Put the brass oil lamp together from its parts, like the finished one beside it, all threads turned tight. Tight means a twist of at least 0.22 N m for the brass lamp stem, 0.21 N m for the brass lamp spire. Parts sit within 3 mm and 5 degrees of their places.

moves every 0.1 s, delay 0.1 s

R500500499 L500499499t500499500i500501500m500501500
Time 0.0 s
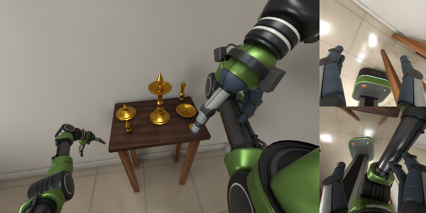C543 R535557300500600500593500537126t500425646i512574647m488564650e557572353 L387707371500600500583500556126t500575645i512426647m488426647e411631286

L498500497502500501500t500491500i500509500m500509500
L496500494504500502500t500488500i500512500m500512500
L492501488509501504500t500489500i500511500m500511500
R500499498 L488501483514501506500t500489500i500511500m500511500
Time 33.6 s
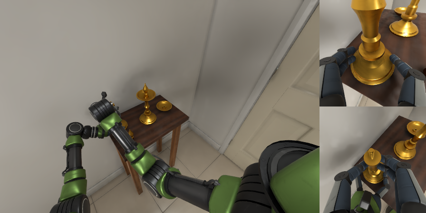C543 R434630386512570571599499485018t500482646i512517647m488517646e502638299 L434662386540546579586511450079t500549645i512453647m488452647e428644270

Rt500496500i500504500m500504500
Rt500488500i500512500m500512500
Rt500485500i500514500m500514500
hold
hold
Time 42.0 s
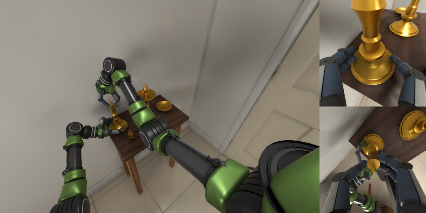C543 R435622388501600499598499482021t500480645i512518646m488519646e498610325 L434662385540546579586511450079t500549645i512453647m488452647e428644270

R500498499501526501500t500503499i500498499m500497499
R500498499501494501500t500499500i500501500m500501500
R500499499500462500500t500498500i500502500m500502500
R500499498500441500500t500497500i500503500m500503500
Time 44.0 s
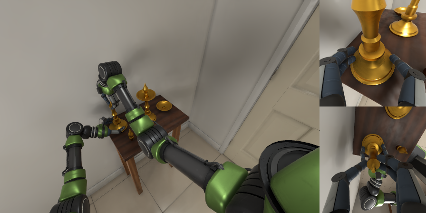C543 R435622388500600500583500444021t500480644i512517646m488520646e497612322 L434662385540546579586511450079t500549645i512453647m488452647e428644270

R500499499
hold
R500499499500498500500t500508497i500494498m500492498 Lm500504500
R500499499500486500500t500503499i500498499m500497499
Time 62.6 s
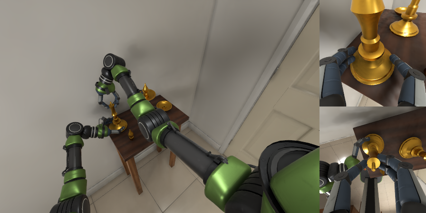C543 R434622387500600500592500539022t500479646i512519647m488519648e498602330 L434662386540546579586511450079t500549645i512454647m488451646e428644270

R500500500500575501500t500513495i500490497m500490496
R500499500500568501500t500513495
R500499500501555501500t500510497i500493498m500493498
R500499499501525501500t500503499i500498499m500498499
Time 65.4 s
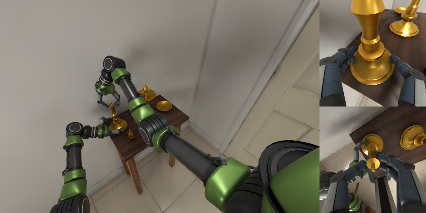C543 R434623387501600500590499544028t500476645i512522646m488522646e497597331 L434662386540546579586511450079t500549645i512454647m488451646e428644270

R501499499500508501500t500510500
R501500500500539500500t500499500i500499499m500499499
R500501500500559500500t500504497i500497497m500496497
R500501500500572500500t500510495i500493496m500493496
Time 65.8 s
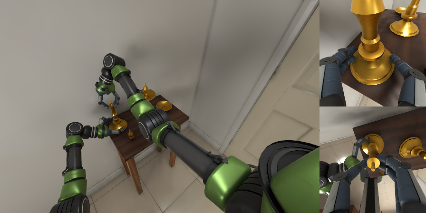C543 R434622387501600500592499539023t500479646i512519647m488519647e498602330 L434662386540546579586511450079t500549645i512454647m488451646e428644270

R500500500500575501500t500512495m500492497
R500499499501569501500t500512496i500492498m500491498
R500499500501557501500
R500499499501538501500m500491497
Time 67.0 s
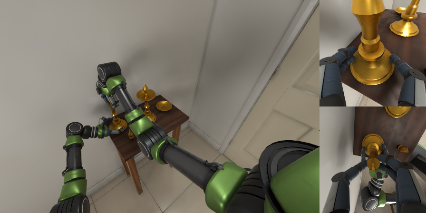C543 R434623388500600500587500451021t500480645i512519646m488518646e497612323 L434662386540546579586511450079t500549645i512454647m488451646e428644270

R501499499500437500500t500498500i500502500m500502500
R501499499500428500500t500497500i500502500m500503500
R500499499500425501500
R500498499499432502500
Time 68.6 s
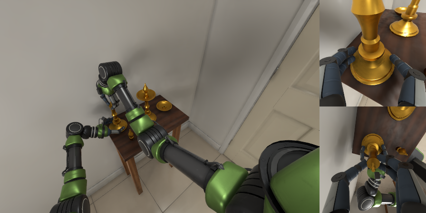C543 R434623388500600500588500453023t500479644i512519646m488519646e497612323 L434662386540546579586511450079t500549645i512454647m488451646e428644270

R501499499500440500500t500497500i500502500m500502500
R501499499500429500500
R501499499499425501500
R500499499499432502500t500501500i500502500m500502500
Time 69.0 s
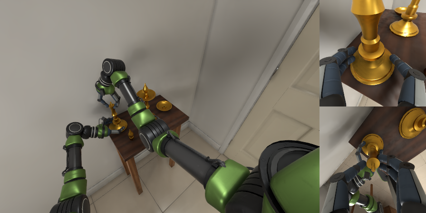C543 R434623388502600500598498518027t500476645i512521647m488521646e498604328 L434662386540546579586511450079t500549645i512454647m488451646e428644270

R500498498499445502500t500502501i500496500m500496500
R500498498500475502500t500510501i500490500m500490500
R501499499500507501500t500510501i500490500
R501500500500539500500t500500499i500498499m500499499
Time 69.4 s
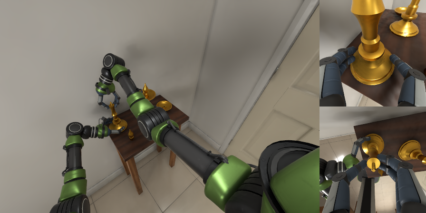C543 R434623387500600500583500555021t500480647i512519648m488519648e497597331 L434662386540546579586511450079t500549645i512454647m488451646e428644270

R500500500500560500500t500504497i500495497m500495497
R500501500500572500500t500510495i500492496m500492496
R500499499500575501500t500512495
R500499499501569501500t500513495i500490497m500490497
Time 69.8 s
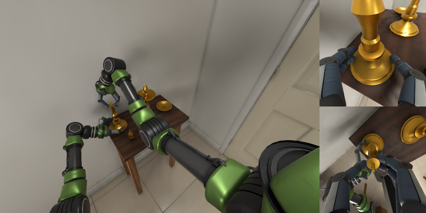C543 R434623388501600500600499492021t500480645i512518646m488518646e498608326 L434662386540546579586511450079t500549645i512454647m488451646e428644270

R500499500501555501500t500509497i500493498m500493498
R500499499501525501500t500503499i500497499m500498499
R500499499501493501500t500499500i500501500m500501500
R500499499500461500500t500497500i500502500m500502500
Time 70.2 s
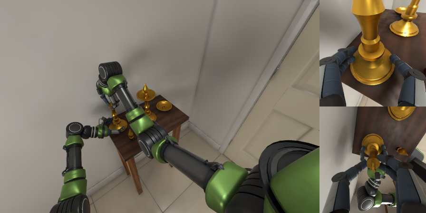C543 R434623388500600500588500453022t500479645i512519647m488519646e497612323 L434662386540546579586511450079t500549645i512454647m488451646e428644270

R500499499500440500500t500496500i500503500m500503500
R501499499500428500500m500503500
R501499499500425501500
R501498499499432501500t500500501i500502500m500502500
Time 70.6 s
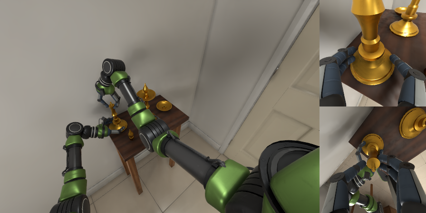C543 R434623388501600500598498519029t500476645i512522647m488522647e498604328 L434662386540546579586511450079t500549645i512454647m488451646e428644270

R500498498499445502500t500503501i500495500m500496500
R500498499499476502500t500511500i500489500m500489500
R500499499500508501500t500507500i500495500m500495500
R501500500500539500500t500502499i500497499m500498499
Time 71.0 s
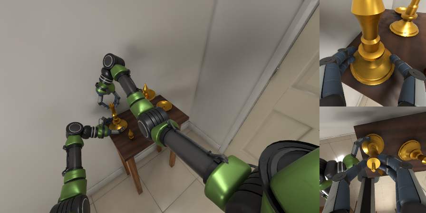C543 R434623387500600500584500555022t500480646i512519648m488519648e497596331 L434662386540546579586511450079t500549645i512454647m488451646e428644270

R500500500500560500500t500507496i500494496m500495497
R500500500500571500500t500511495i500491496m500491496
R500499499500575501500
R500499499501568501500t500512496i500490497m500491497
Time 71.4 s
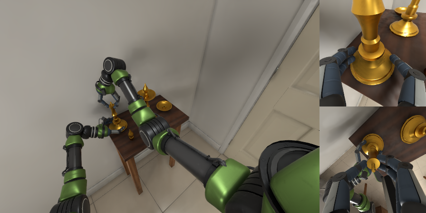C543 R434623388501600499600499491021t500480645i512518646m488518646e498608326 L434662386540546579586511450079t500549645i512454647m488451646e428644270

R500498499501557501500
R500498499501538501500
hold
hold
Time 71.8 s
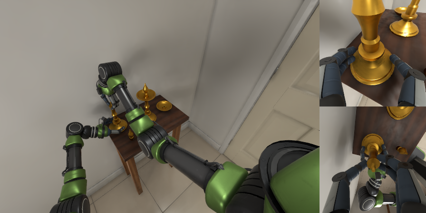C543 R434623388500600500583500444020t500481645i512518646m488518646e497613322 L434662386540546579586511450079t500549645i512454647m488451646e428644270

hold
R500498499500501500500
hold
hold
R500499499500487500500t500509497i500492498m500493498
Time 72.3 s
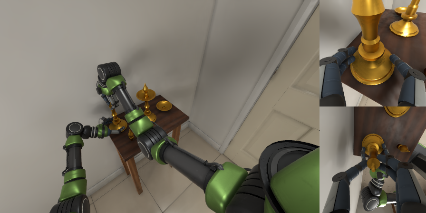C543 R434623388500600500582500442020t500481645i512518647m488518646e497613322 L434662385540546579586511450079t500549645i512454647m488451646e428644270

R500499498500471500500t500503499i500497499m500498499
R501499498500451500500t500499500i500501500m500501500
R501499498500437500500t500498500i500502500m500502500
R501499499500428500500t500497500i500503500m500503500
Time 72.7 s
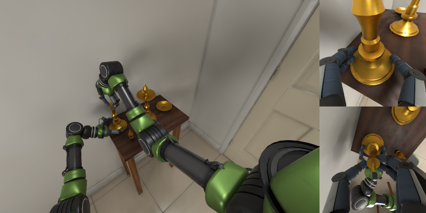C543 R434623387501600500598499479024t500478645i512520647m488519646e498610325 L434662385540546579586511450079t500549645i512454647m488451646e428644270

R501499499500425501500t500498500m500503500
R501499500499432502500
R500499499499445502500t500503500i500495499m500496500
R500498499499475502500t500511500i500489499m500489500
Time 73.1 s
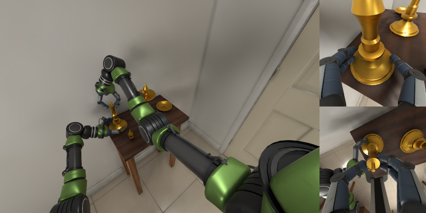C543 R434623387501600500587499550027t500477645i512521647m488521646e497598331 L434662386540546579586511450079t500549645i512454647m488451646e428644270

R500499499500507501500t500503499i500497499m500498499
R501499500500539500500t500505498i500495498m500496498
R501500500500560500500t500510495i500491496m500492496
R500499500500572500500
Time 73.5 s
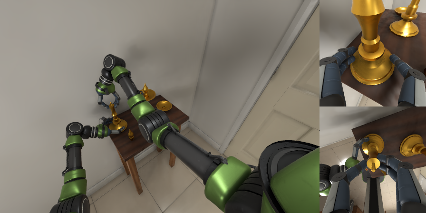C543 R434623387501600500595499531021t500480645i512518646m488519646e498602329 L434662385540546579586511450079t500549645i512454647m488451646e428644270

R500499500501575501500t500512496i500490497m500491497
R500498499501568501500
R500498499501555501500t500508497i500493498m500493498
R500498499501525501500t500503499i500498499m500498499
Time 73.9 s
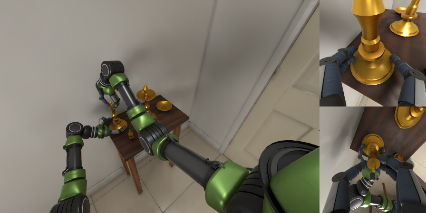C543 R434623388501600500591499459021t500480645i512518646m488519646e497611323 L434662386540546579586511450079t500549645i512454647m488451646e428644270

R500498499500493501500t500499500i500501500m500501500
R501499498500461500500t500498500i500502500m500502500
R501499498500440500500t500497500i500502500m500502500
R501500499500428500500m500502500
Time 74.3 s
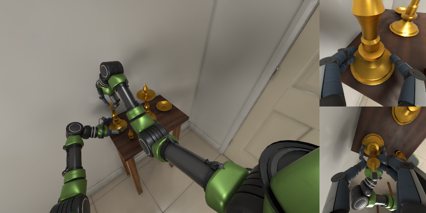C543 R434623387501600500598499479026t500478645i512521646m488521646e498610325 L434662386540546579586511450079t500549645i512454647m488451646e428644270

R500499499500425501500
R500498499499432501500i500502500
R500498498499445502500t500502501i500496500m500497501
R500498499499475502500t500510501i500489500m500489501
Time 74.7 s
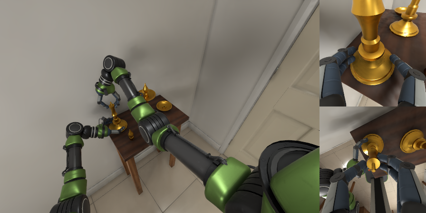C543 R434623387501600500587499550027t500477645i512521646m488522646e497598331 L434662386540546579586511450079t500549645i512454647m488451646e428644270

R501499499500507501500t500511500
R501500500500539500500t500500499i500499499m500499499
R501501500500560500500t500505496i500496496m500496496
R500501500500572500500t500510494i500493495m500493495
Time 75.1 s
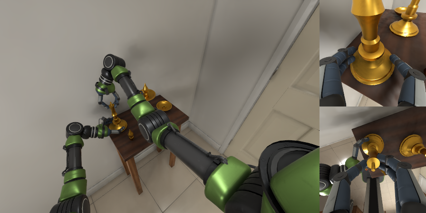C543 R434623388501600500595499531022t500479645i512518647m488519647e498602329 L434662386540546579586511450079t500549645i512454647m488451646e428644270

R500500500500575501500i500493497
R500498499501569501500t500512496i500492498m500492498
R500498499501555501500t500509498i500494499m500494499
R500498499501525501500t500503499i500498499m500498499
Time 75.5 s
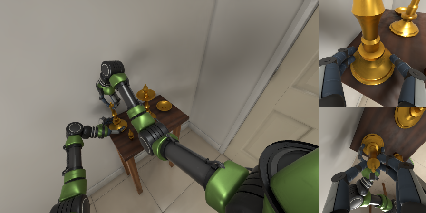C543 R434623388501600499591499459021t500480644i512518646m488519646e497611323 L434662386540546579586511450079t500549645i512454647m488451646e428644270

R500498499501493501500t500499500i500501500m500501500
R501499499500461500500t500497500i500502500m500502500
R501499498500440500500
R501499499500428500500
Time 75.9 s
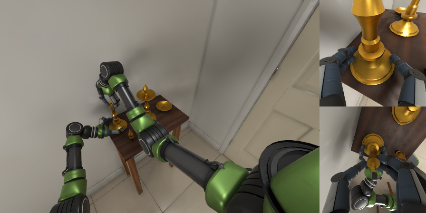C543 R434623387501600500598499479026t500477645i512521646m488520646e498610325 L434662386540546579586511450079t500549645i512454647m488451646e428644270

R500499499500425501500i500500499
R500498499500432502500i500501500m500502500
R500498498499445502500t500502501i500497501m500496501
R500498499499476501500t500510501i500490501m500490500
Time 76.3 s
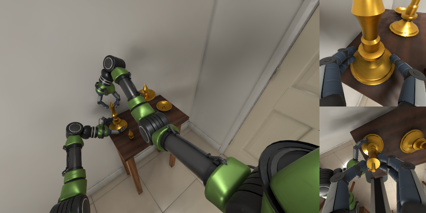C543 R434623387501600501586499550026t500478645i512521646m488521647e497598331 L434662386540546579586511450079t500549645i512454647m488451646e428644270

R501499499499508501500t500510501m500493500
R501500500500539500500t500502498i500498498m500498498
R501501500500560500500t500506495i500495496m500494496
R500501500500572500500t500510494i500492495m500491495
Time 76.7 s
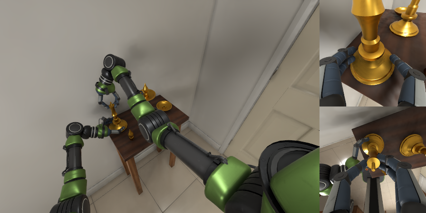C543 R434623387501600500595499531022t500480645i512519647m488519647e498602330 L434662386540546579586511450079t500549645i512454647m488451646e428644270

R500499500501575501500m500492497
R500498500501568501500t500512496i500492497m500491497
R500498500501557501500i500492498m500491498
R500498499501538501500
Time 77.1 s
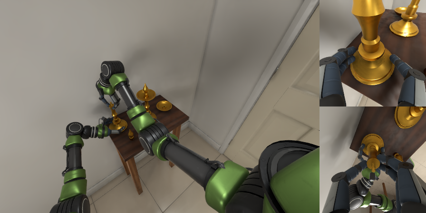C543 R434623388501600499591499458020t500480644i512518646m488518646e497611323 L434662386540546579586511450079t500549645i512454647m488451646e428644270

R500498499501521501500
hold
hold
hold
